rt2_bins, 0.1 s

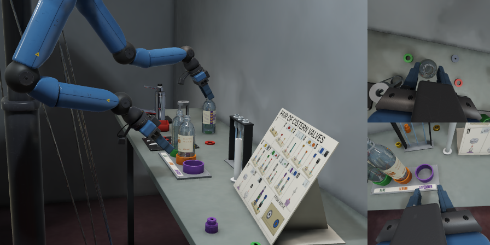R 353 -169 931, 70 6 -71, 9 -100 0, 44. L 687 404 1000, 51 0 -86, 0 -100 0, 46. Base. Camera -9 -1713 1383, 26 94 -23, 97 -26 2

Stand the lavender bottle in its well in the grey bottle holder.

0 128 128 128 128 128 128 137 128 128 128 128 128 128 204 128 128 128
